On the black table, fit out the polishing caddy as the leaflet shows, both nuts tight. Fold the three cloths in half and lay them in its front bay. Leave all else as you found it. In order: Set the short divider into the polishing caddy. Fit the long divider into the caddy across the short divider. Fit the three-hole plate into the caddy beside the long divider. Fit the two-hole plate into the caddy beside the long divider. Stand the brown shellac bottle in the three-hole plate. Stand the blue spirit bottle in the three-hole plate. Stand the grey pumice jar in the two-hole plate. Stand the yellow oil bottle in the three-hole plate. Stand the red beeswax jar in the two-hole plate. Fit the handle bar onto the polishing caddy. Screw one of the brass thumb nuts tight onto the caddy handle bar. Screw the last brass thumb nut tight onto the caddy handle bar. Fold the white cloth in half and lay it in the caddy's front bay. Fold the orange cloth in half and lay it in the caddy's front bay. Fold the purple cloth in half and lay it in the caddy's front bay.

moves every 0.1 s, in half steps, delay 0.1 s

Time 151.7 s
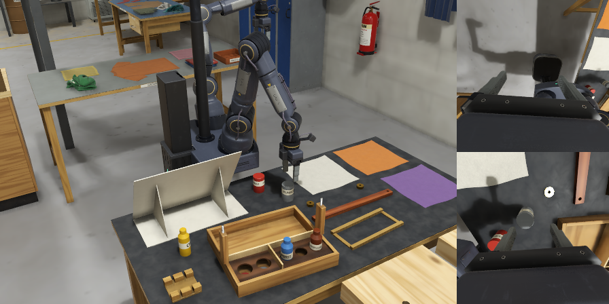C529 R555739629500600499536499407073e525608638 L541649809500600500539500408110e468607787

R486562520
R492552507
R498538501
R499530498
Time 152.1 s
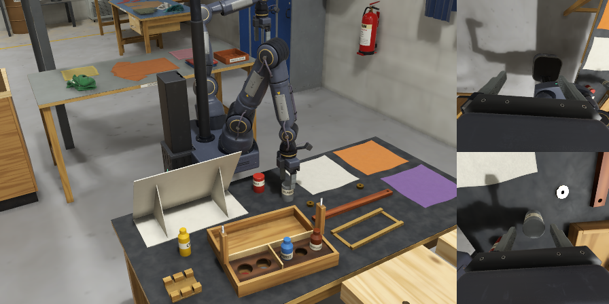C529 R553749631500600499536500407073e538613637 L542649809500600500539500408110e468607787

R499520498
R497512499
hold
hold
